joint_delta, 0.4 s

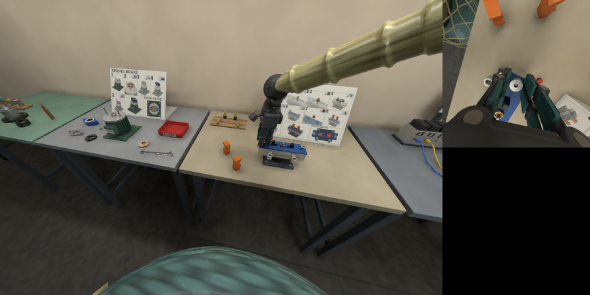R joints 140 18 40 108 -46 -56 133, 681 -40 114, 0 0 -100, 98 20 0, 29. Torso joints 537. Base. Camera 132 20 532, 72 18 -67, 24 -97 0

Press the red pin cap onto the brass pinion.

R510505507494508483488501 B500500500
